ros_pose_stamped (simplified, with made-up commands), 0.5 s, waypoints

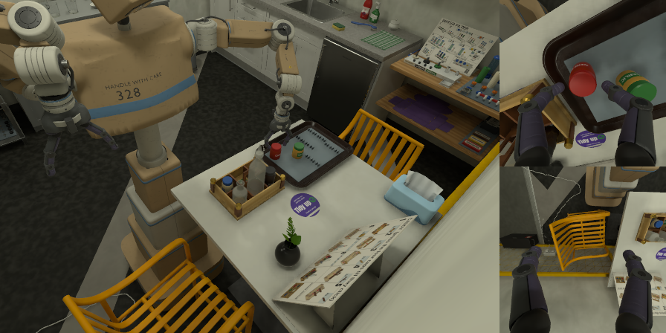R 337 -278 1406, 0 0 -100, 0 100 0, 126, tips 0 -74 146, 0 74 147. L 303 457 1034, 0 0 -100, 35 93 0, 59, tips 0 38 146, 0 -37 146. Base. Camera 976 -337 1947, -50 48 -72, 64 77 6
right_pose: {position: {x: 0.3369, y: -0.2775, z: 1.4059}, orientation: {x: 0.000, y: 1.000, z: 0.001, w: 0.002}}
right_gripper: {position: 0.1261}
right_thumb: {thumb_x: 0.0000, thumb_y: -0.0744, thumb_z: 0.1461}
right_index: {index_x: 0.0000, index_y: 0.0737, index_z: 0.1467}
left_pose: {position: {x: 0.3026, y: 0.4566, z: 1.0336}, orientation: {x: -0.180, y: -0.984, z: 0.002, w: 0.002}}
left_gripper: {position: 0.0586}
left_thumb: {thumb_x: 0.0000, thumb_y: 0.0382, thumb_z: 0.1455}
left_index: {index_x: 0.0000, index_y: -0.0370, index_z: 0.1461}
base: {forward: 0.0000, left: 0.0000, turn_left: 0.000}

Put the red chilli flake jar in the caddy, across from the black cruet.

right_pose: {position: {x: 0.3369, y: -0.2776, z: 1.4060}, orientation: {x: 0.000, y: 1.000, z: 0.001, w: 0.002}}
right_index: {index_x: 0.0000, index_y: 0.0736, index_z: 0.1468}
left_pose: {position: {x: 0.3023, y: 0.4568, z: 1.0265}, orientation: {x: -0.180, y: -0.984, z: 0.001, w: -0.001}}
left_gripper: {position: 0.0447}
left_thumb: {thumb_x: 0.0000, thumb_y: 0.0262, thumb_z: 0.1455}
left_index: {index_x: 0.0000, index_y: -0.0250, index_z: 0.1461}
base: {forward: -0.0001, left: -0.0002, turn_left: 0.000}
